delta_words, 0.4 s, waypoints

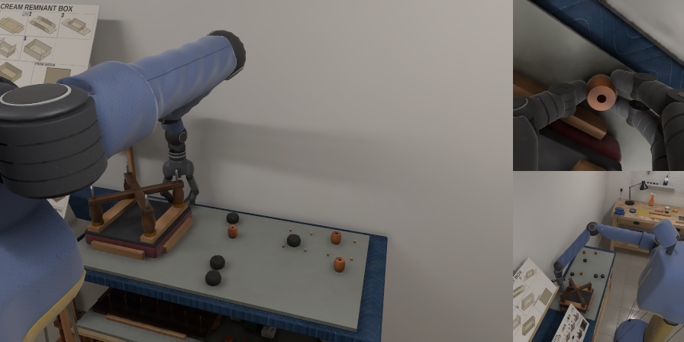R -273 758 1383, 0 100 0, 98 0 21, 21, tips 0 -22 175, 15 22 177, -15 22 177. Base. Camera 801, 0 41 91, 100 -1 0

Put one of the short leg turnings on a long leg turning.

R up 14 close 15t500510496i500492498m500492498
